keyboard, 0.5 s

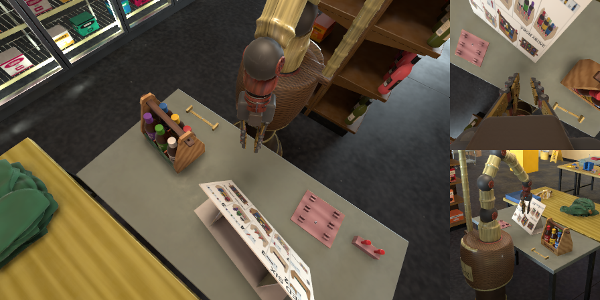R 116 558 303, 7 98 -17, -99 9 14, 26. Base. Camera 812, 6 89 44, 100 -6 0

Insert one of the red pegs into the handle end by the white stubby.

> d118 f18 s75 i3 e15 l1
